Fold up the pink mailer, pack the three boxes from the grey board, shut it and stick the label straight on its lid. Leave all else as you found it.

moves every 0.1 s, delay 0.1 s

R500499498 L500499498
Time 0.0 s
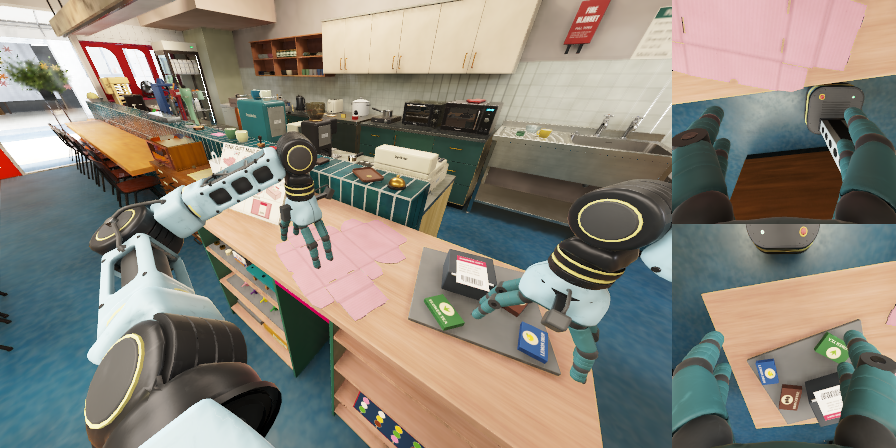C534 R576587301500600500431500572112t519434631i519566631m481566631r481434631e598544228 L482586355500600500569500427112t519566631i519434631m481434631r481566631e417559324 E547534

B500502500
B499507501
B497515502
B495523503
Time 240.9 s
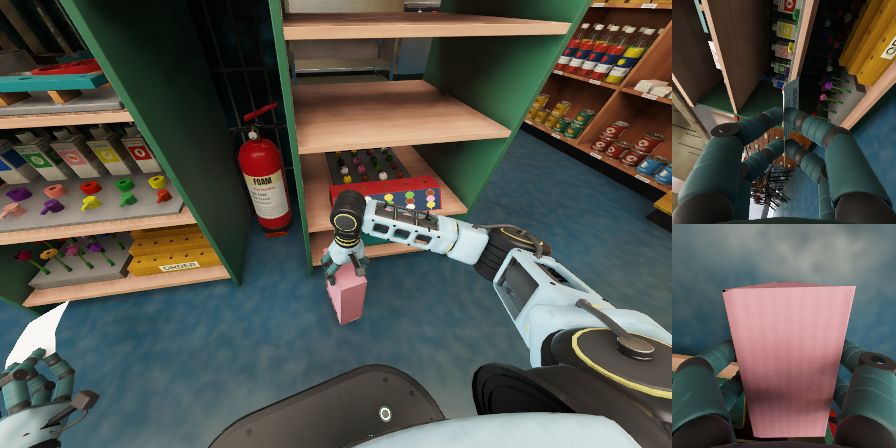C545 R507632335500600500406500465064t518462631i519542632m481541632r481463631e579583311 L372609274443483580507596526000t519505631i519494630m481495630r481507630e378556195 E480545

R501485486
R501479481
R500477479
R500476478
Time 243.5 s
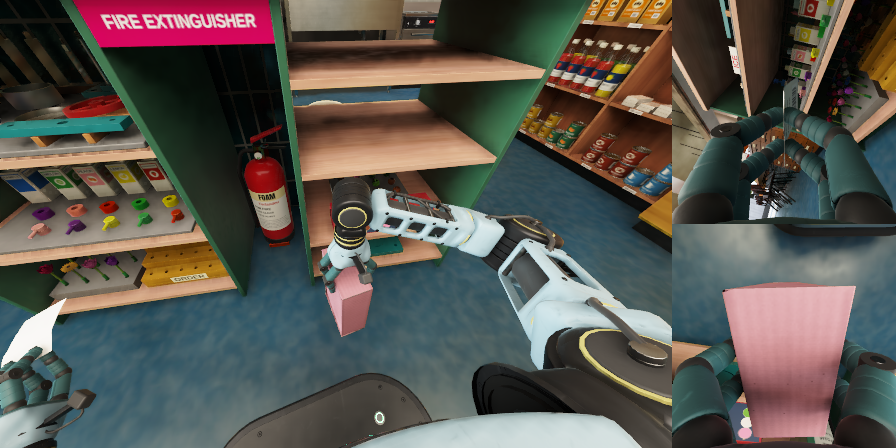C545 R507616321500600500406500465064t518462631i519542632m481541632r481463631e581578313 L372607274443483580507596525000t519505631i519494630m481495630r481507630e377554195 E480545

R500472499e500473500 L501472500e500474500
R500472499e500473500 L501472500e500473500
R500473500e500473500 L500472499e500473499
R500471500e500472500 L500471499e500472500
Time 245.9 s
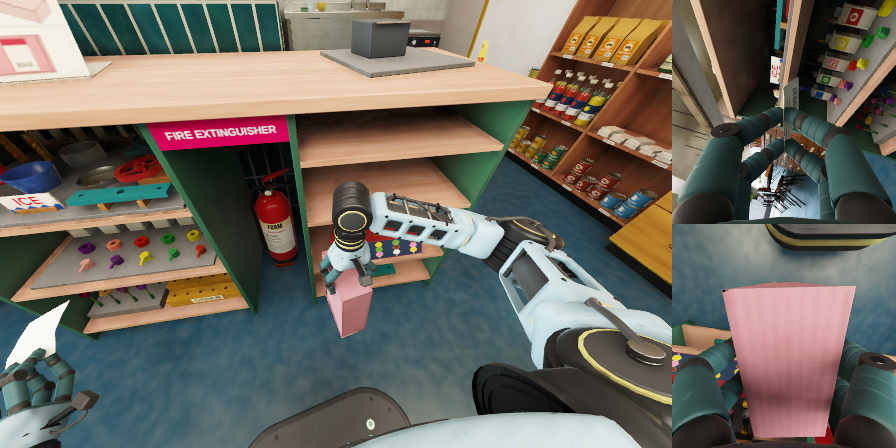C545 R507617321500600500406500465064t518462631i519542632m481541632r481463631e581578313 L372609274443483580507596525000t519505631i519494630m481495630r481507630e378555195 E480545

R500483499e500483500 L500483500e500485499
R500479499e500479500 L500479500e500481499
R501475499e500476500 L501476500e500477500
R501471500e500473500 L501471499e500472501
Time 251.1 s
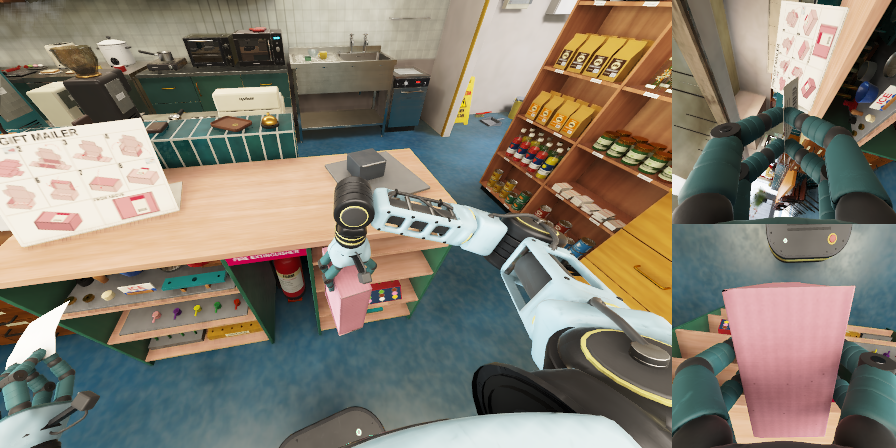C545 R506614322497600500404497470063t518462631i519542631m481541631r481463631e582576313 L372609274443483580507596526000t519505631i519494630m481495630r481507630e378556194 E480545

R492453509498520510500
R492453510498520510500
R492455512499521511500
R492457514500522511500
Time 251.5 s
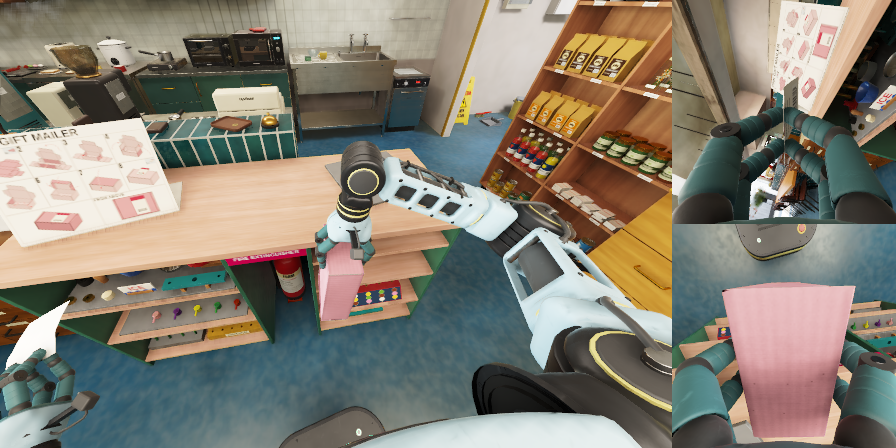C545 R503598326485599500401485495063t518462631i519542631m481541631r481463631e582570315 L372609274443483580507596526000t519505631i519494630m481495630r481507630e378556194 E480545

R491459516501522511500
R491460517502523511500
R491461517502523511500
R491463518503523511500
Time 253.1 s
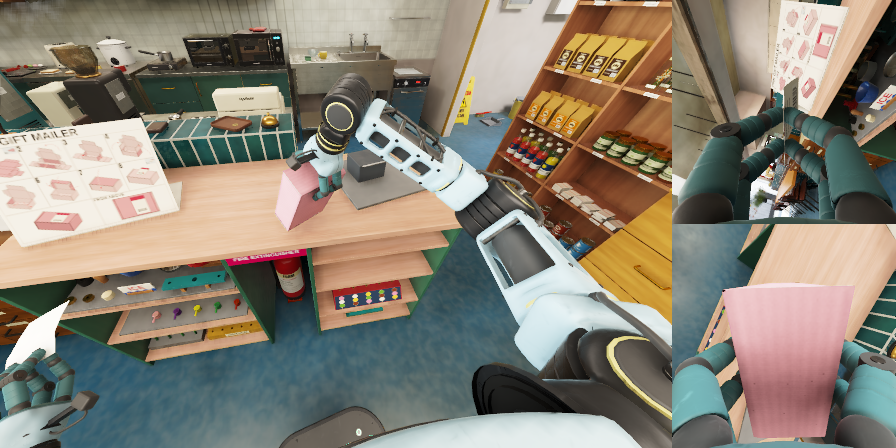C545 R486578365467587536442451566063t518462631i519542631m481541631r481463631e567565320 L372609274442483580507596526000t519505631i519494630m481495630r481507630e378556194 E480545

R488510533504508503500
R491511527505507503500
R496512516505505503500
R501512505505503503500
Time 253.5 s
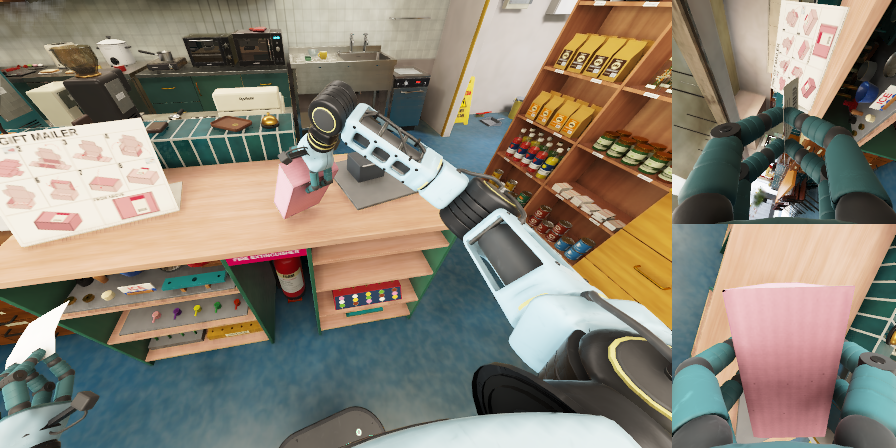C545 R481582377469585542450448569063t518462631i519542631m481541631r481463631e561565321 L372609274442483580507596526000t519505631i519494630m481495630r481507630e378556194 E480545

R504512497505501503500 Lr500486493
R506512493506500504500
R506513491506499504500
R507512492505500504500
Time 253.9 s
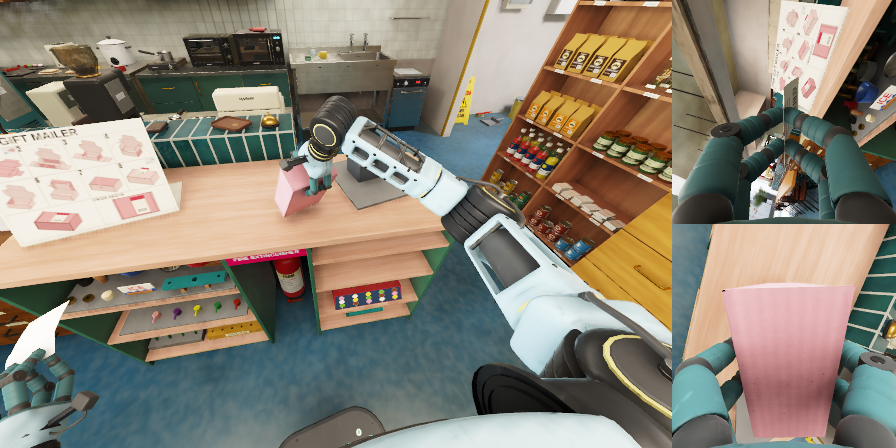C545 R481586378467582547453443567063t518462631i519542631m481541631r481463631e564569320 L372609274443483580507596526000t519505631i519494630m481495630r481507630e378556194 E480545

R505508494
R503504496
hold
hold
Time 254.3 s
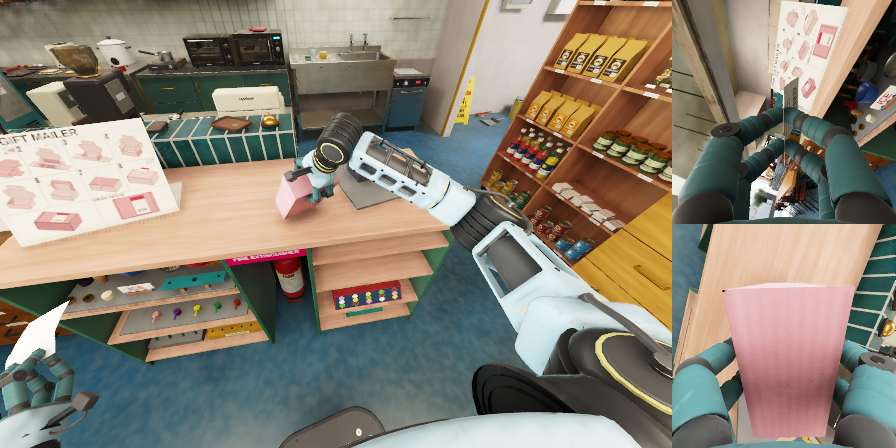C545 R483589376465579550455439565063t518462631i519542631m481541631r481463631e568572319 L372609274443483580507596526000t519505631i519494630m481495630r481507630e378556194 E480545

hold
R502499499501500500500
hold
R504502495504500502500
R509509488508500506500
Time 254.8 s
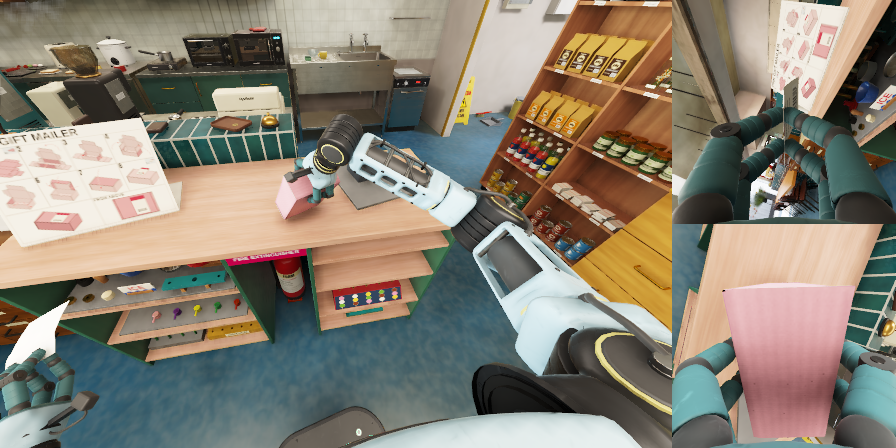C545 R483589376464578551455438564063t518462631i519542631m481541631r481463631e569572319 L372609274443483580507596526000t519505631i519494630m481495630r481507630e378556194 E480545

R514515482513500509500
R517519478516500511500
R517521476517499512500
R516523476517499512500
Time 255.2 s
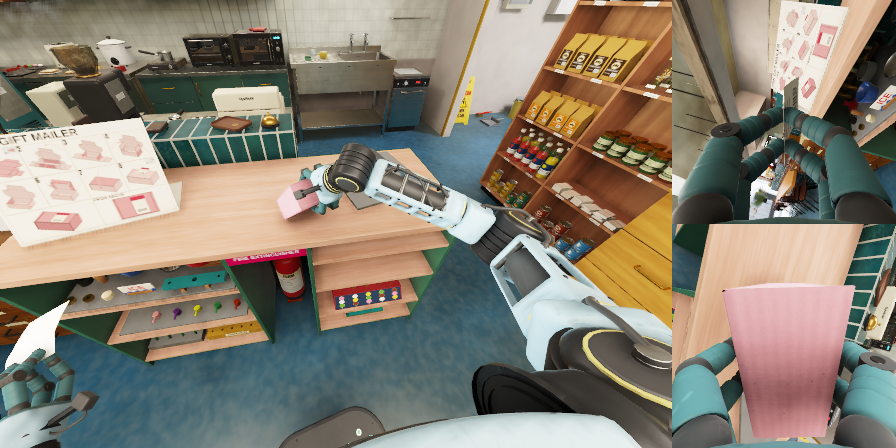C545 R487594371458567561462426555063t518462631i519542631m481541631r481463631e577577315 L372609274443483580507596526000t519505631i519494630m481495630r481507630e378556194 E480545

R514525477517499512500
R514526478517500512500
R513528479517500512500
R512529480517499512500
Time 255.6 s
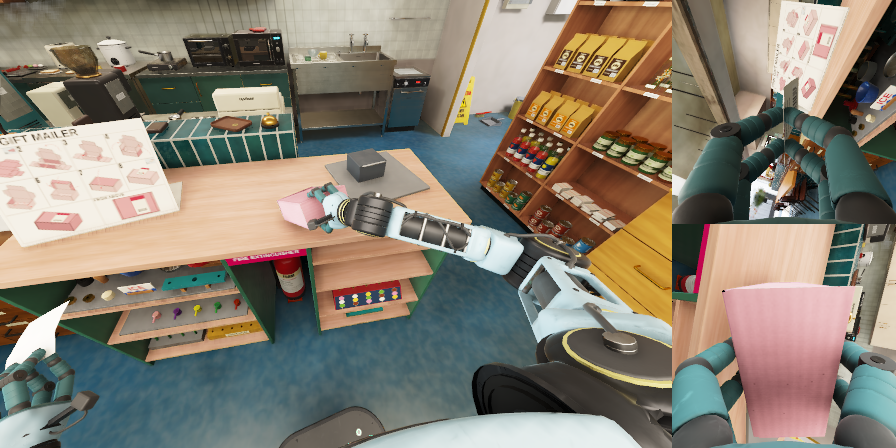C545 R491602365451549572472413540063t518462631i519542631m481541631r481463631e590583305 L372609274443483580507596526000t519505631i519494630m481495630r481507630e378556194 E480545

R510528482516499512500
R509527485515499511500
R507524487514499509500
R506520490511499507500e504516480
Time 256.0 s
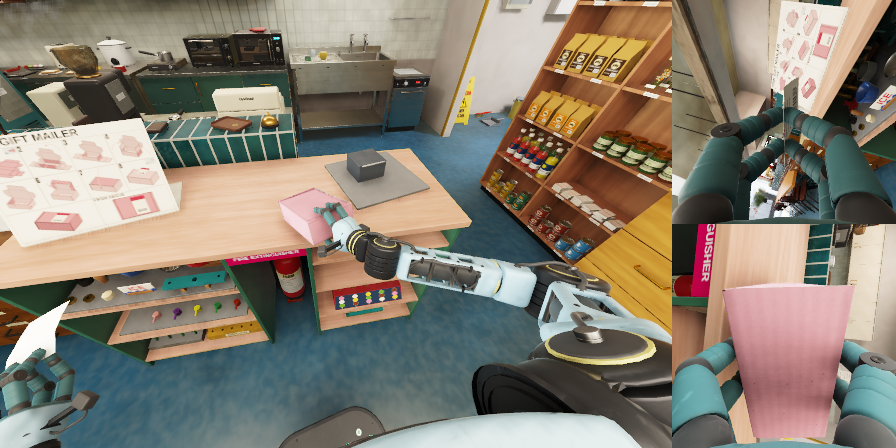C545 R494610360445529579484404524063t518462631i519542631m481541631r481463631e597589295 L372609274443483580507596526000t519505631i519494630m481495630r481507630e378556194 E480545

R505517492509500506500e502514484
R504515494508500505500
R503514495508500505500
R503514495508500504500
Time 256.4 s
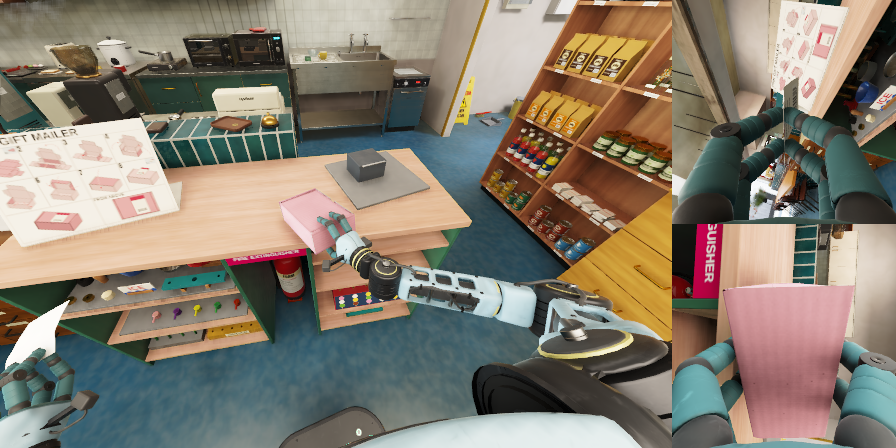C545 R495616358443515581492401513063t518462631i519542631m481541631r481463631e598596288 L372609274443483580507596526000t519505631i519494630m481495630r481507630e378556194 E480545

R503514495508500505500
R503514496507500505500
R503514496507500505500
R503514496507500504500
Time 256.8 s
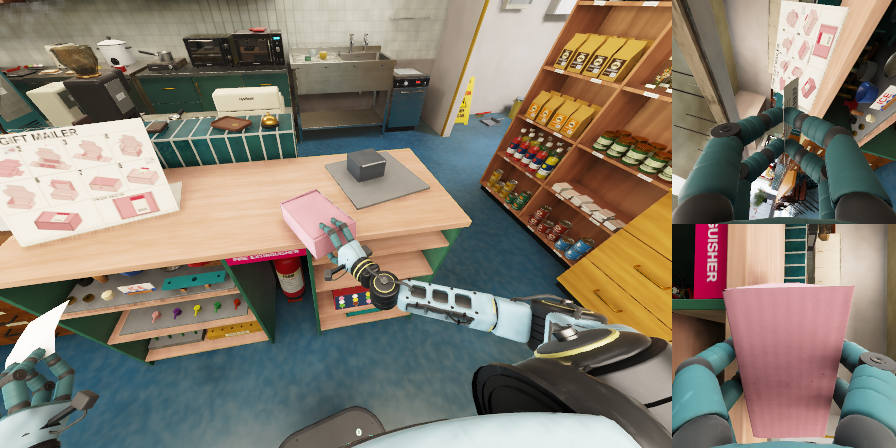C545 R496620357443507582497400506063t518462631i519542631m481541631r481463631e597599284 L372609274443483580507596526000t519505631i519494630m481495630r481507630e378556194 E480545

R502512496506500504500
hold
hold
R501501499
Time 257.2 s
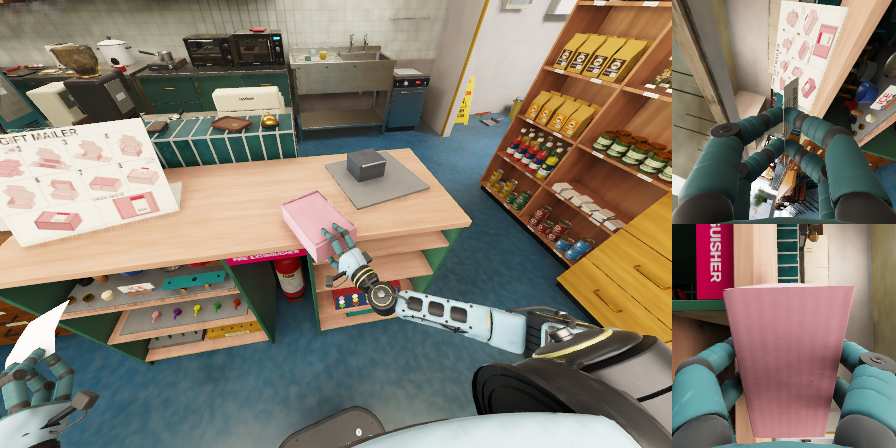C545 R496623356443500582501400500063t518462631i519542631m481541631r481463631e595603281 L372609274443483580507596526000t519505631i519494630m481495630r481507630e378556194 E480545

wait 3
Rt500508500i500485499m500488499r500514498
Rt500499500i500499500m500500501r500500499
Rt500498500i500502500m500502500r500498500
Rt500496500i500504500m500504500r500496500
Rt500489500i500510500m500510499r500489500
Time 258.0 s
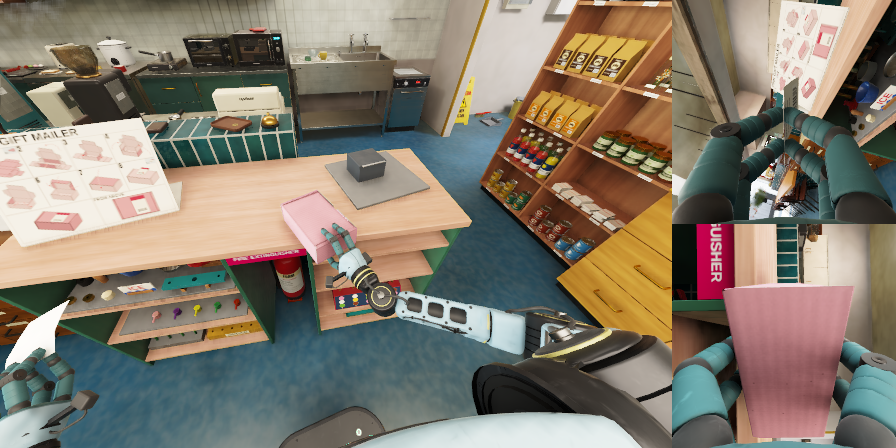C545 R496624356443499582501400500069t518459631i519544631m481543632r481460631e595603281 L372609274443483580507596526000t519505631i519494630m481495630r481507630e378556195 E480545

Rt500482500i500518500m500517500r500481500
Rt500486500i500511500m500511500r500485500
Rt500493500r500492500
Rt500499500i500499500
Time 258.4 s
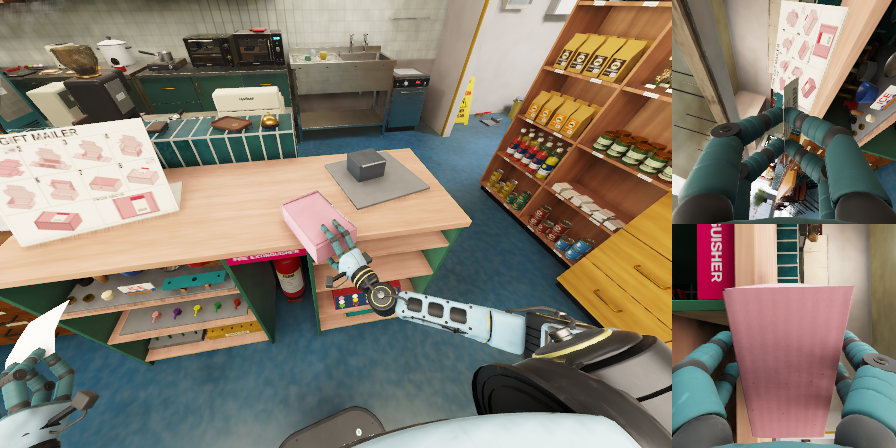C545 R496624356443499582501400500098t518443631i519558632m481557632r481444631e595603281 L372609274443483580507596526000t519505631i519494630m481495630r481507630e378556195 E480545

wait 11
R501500499
hold
hold
hold
R506499491 L502496507494501506500
R512499483 L504493515489502511500
R516499477 L505490521484502515500
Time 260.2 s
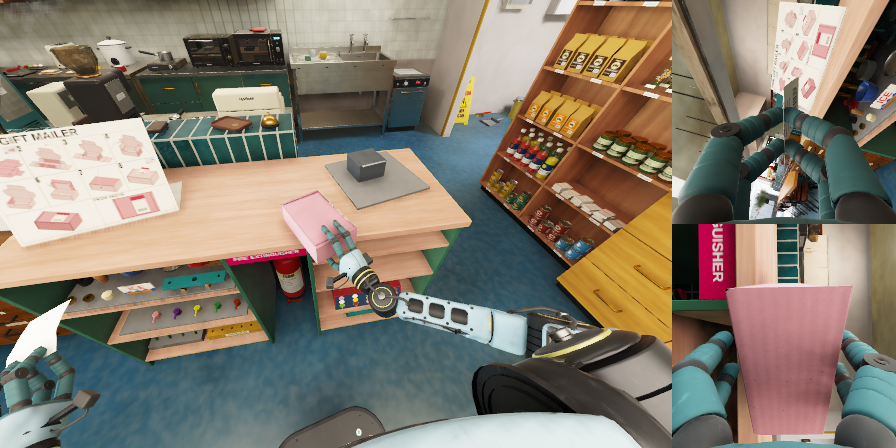C545 R498624354443500582501400500098t518443631i519557632m481557632r481443631e597602279 L372608276444484581503598521000t519505631i519494630m481495630r481507630e378555195 E480545

R517499475 L506489524483503517500
R517500475 L507489525482504518500
R517499476500500499500 L507489526483505518500
R514494483497501498500 L508489526483506518500
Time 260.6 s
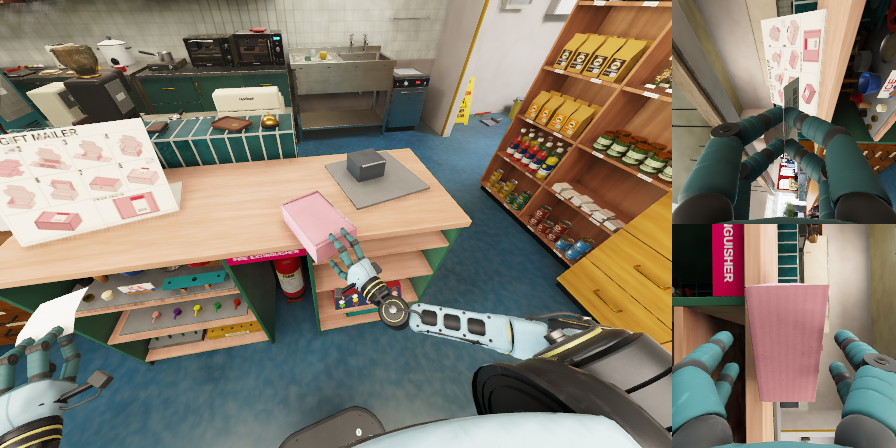C545 R502624347443500582501400500098t518443631i519557632m481557632r481443631e601600277 L374606283448489585486599504000t519505631i519494630m481495630r481507630e377552196 E480545

R510488490494501495500 L508489526484506519500
R503482500489501492500 L509489526484507519500
R497477507484500489500 L509490525485508520500
R492475512481500488500 L510490525486508520500
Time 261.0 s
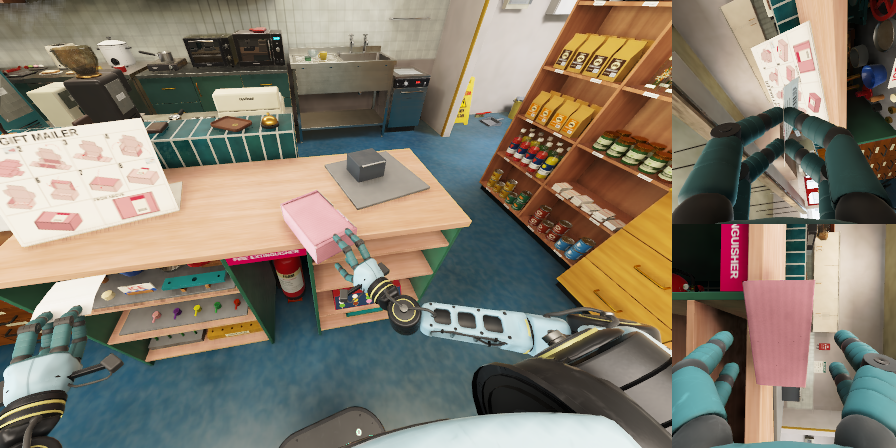C545 R505619346445513582493401510098t518443631i519557632m481557632r481443631e606593278 L377602293457496590463592487000t519505631i519494630m481495630r481507630e377549197 E480545

R489475513480499487500 L510490525486509520500
R488478514480499487500 L511490525487509520500
R488482513481499487500 L512489524488510520500
R489487513484499489500 L513490524489510521500
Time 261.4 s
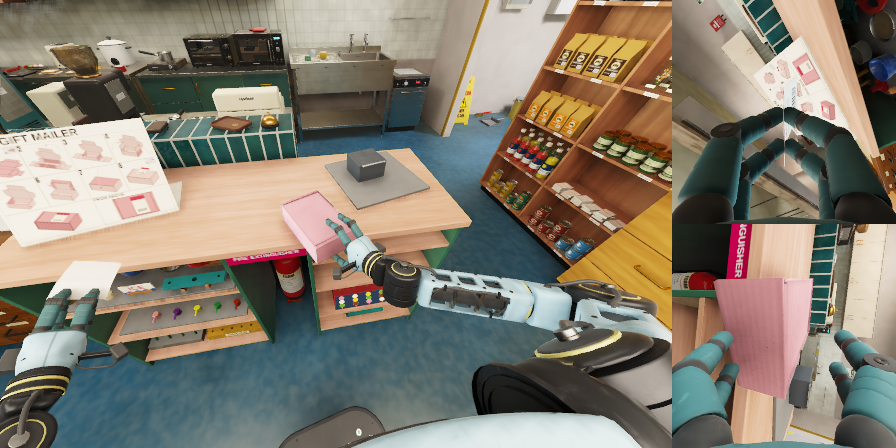C545 R502613350448534578481406529097t518443631i519557632m481557632r481443631e605588286 L380600301465500594445581479000t519505631i519494630m481495630r481507630e377547197 E480545

R489492513487498492500 L514490523490511521500
R487496516491499494500 L514492523491511521500e499505503
R485498520 L515493522491511521500e499508502
R483499523497500498500 L515494522492511521500
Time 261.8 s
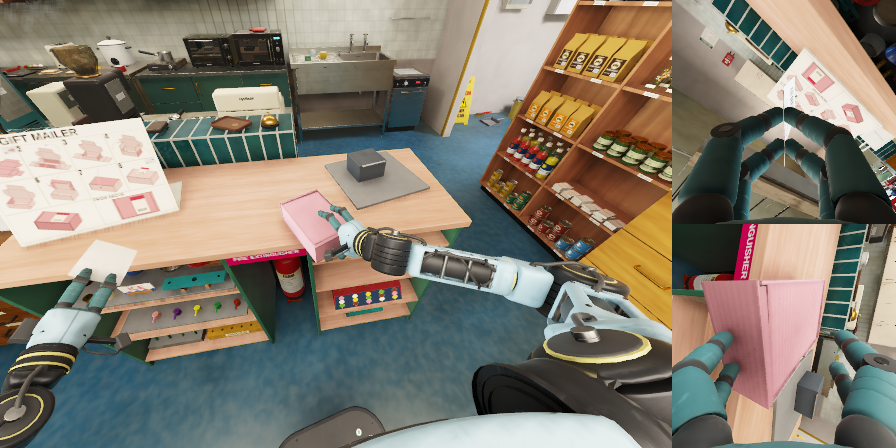C545 R498611355451549572472413541098t518443631i519557632m481557632r481443631e600587294 L384597309475504597426563478000t519505631i519494630m481495630r481507630e377548198 E480545

R482500525498500499500 L515494521493512522500
R482500525498500499500 L516494520494513522500
R483499525 L516495519495513522500
R483499525499500499500e476501516 L516496519495513522500
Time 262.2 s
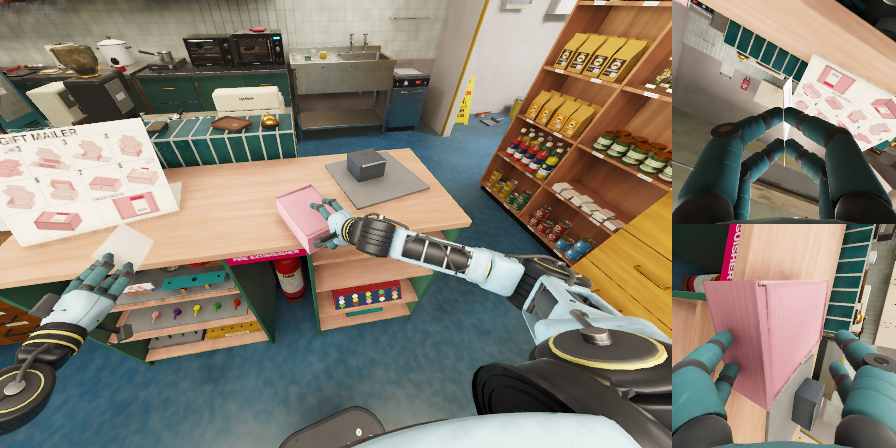C545 R492611364452552570470415543098t518443631i519557632m481557632r481443631e590591300 L390596317488508599409539486000t519505631i519494630m481495630r481507630e377556197 E480545

R483499526498500499500 L517496518496513522500
R483499526 L518496518497513522500
R482499526498500499500 L519495517498514522500
R483499526 L519495516499514522500
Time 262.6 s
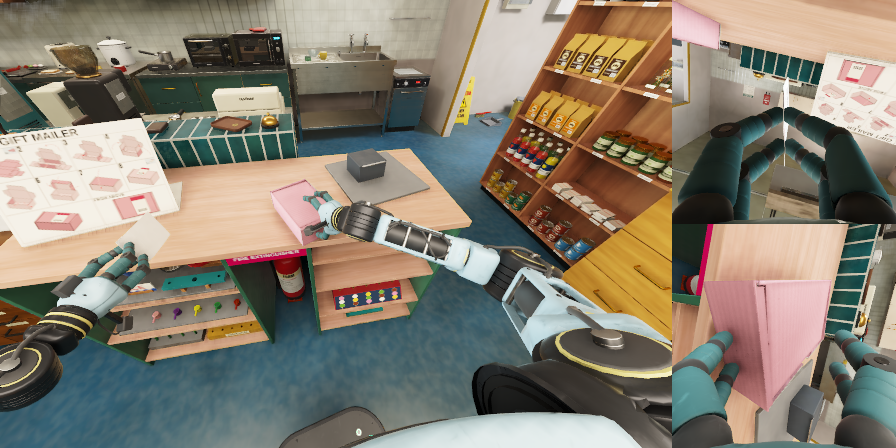C545 R487612371453554569469416545098t518443631i519557632m481557632r481443631e584591304 L394595322498511599402518496000t519505631i519494630m481495630r481507630e378565196 E480545

R484498523498500499500t500505500i500496500m500495500r500505500 L520495515499514522500
R493492510497500499500t500511500i500490500m500489500r500512500 L519496514500514522500
R503484497494502499500t500511500m500489500 L519495513500514522500
R512479488490506502500t500511500i500490500m500490500r500511500 L519495512501514522500
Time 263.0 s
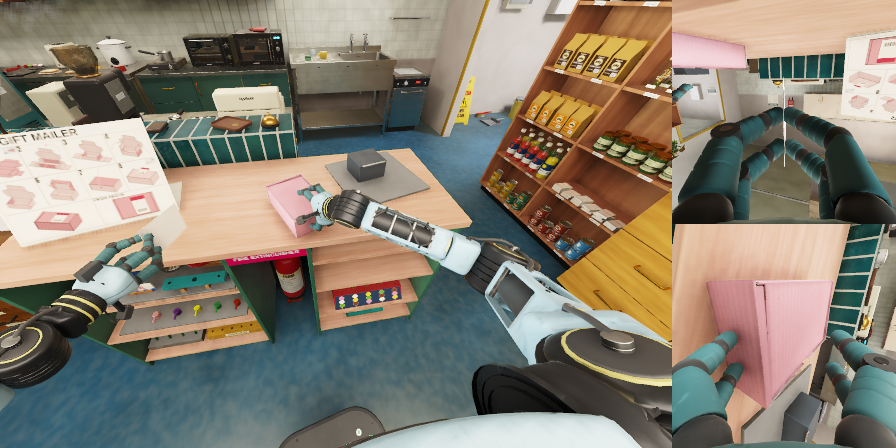C545 R482611377453557568468418547085t518450631i519551632m481550632r481450631e577590308 L401594327510513599401494511000t519505631i519494630m481495630r481507630e379570199 E480545

R516477486486510506500t500511500i500490500m500490500r500511500 L519495511502514522500
R517478486484513508500t500511500i500490500m500489500r500511500 L519496511503514521500
R516479487482515509500t500511500i500490500m500489500r500511500 L519497511503514521500
R513481490483516510500t500512500i500490500m500489500r500512500 L519497509503515521500
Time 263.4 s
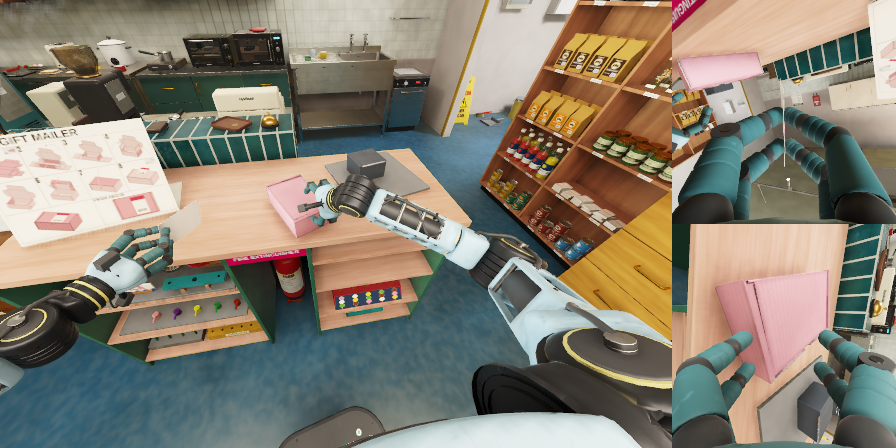C545 R487603373457565563481426564057t518465631i519538632m481537632r481464631e579588309 L407593332524515596409468527000t519505631i519494630m481495630r481507630e377569206 E480545

R511484495484517511500t500512500i500489500m500488500r500512500 L518496508504515521500
R507488501485518511500t500512499i500488499m500487499r500512499 L518496507505515521500
R504492506486519512500t500513499i500487499m500487499r500513499 L518497507505514521500
R501494510487519512500t500512500i500486500m500487500r500513500e486500506 L518497506506514520500
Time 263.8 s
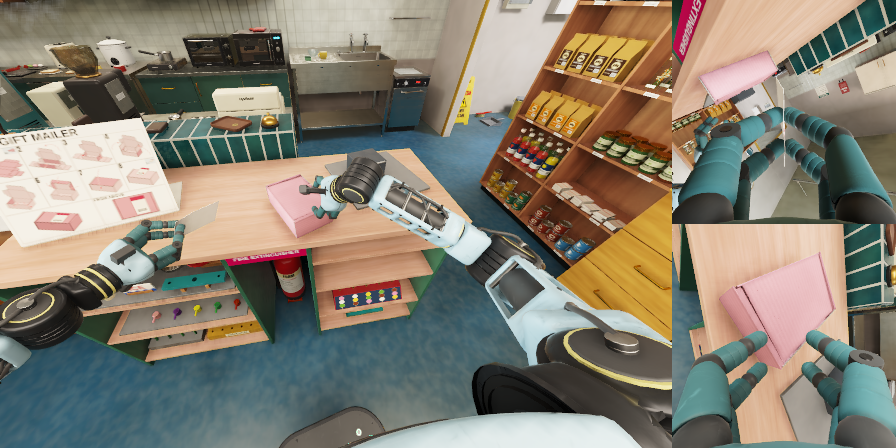C545 R490599372460570559500436576032t518479631i519527632m481525631r481476631e577588309 L413592334534517592423449538000t519505631i519494630m481495630r481507630e377568209 E480545

R500495511488519512500t500507500i500487500m500488500r500512500 L517497505506515520500
R500495511488519512500t500504500i500489500m500495500r500505500 L518496504507515520500
R500495510488520512500t500503500m500495500r500504500 L518496503507515520500
R500495511488520512500t500505498i500493497m500493497r500507497 L518496503508515519500
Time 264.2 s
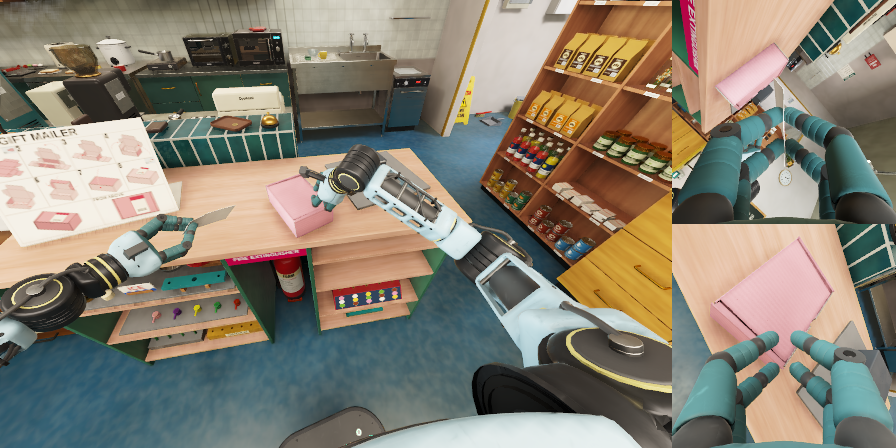C545 R490597376463574557528451582007t518489631i519512631m481513631r481488631e572588311 L419591336546520587446429545000t519505631i519494630m481495630r481507630e376568215 E480545

R501495511488520511500t500512494i500483491m500481491r500519491 L518496502508515519500
R500495511488519511500t500500501i500500501m500499500r500500501 L517497502509515518500
R500495511488519512500i500504502 L517496501510515518500
R500495511488519512500r500496502 L516496500510515518500
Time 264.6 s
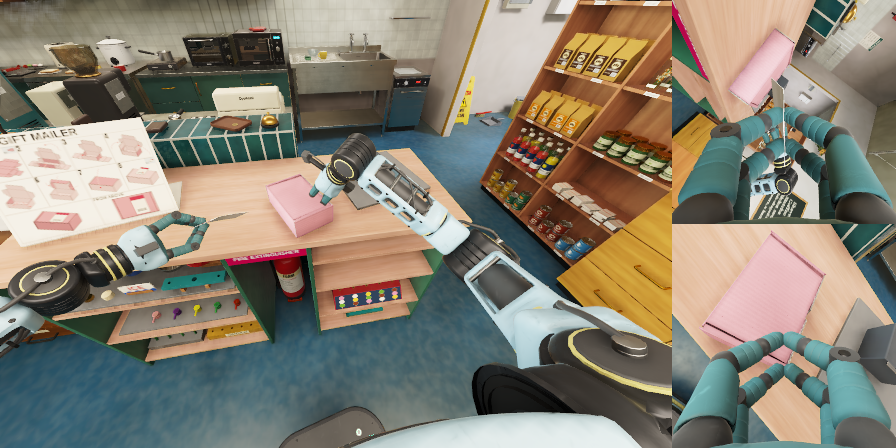C545 R490596380466577554548465580000t518492630i519507630m481507630r481493630e567588312 L424590337554522581466417545000t519505631i519494630m481495630r481507630e377569218 E480545

R500495511488520512500 L516496499510515518500
R501495511488520512500 L516496499510515518500
R501495511488520512500 L515497498511516517500
R500495511488519512500 L515496497511516517500
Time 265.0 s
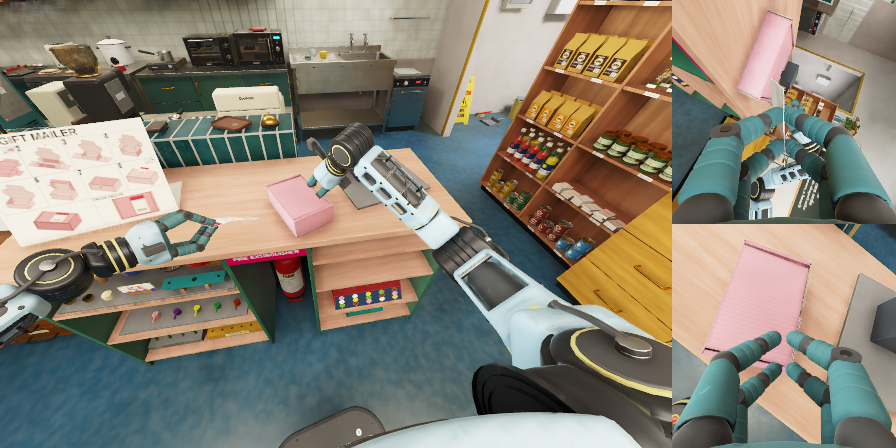C545 R490595383467580551569483571004t518490632i519510631m481509631r481490631e562587313 L429589337562526574491408539000t519505631i519494630m481495630r481507630e378571221 E480545

R500495511489518511500 L515496497512516516500
R500497507492513508500 L514496496512515516500
L514497496511515515500
L510498497508511512500
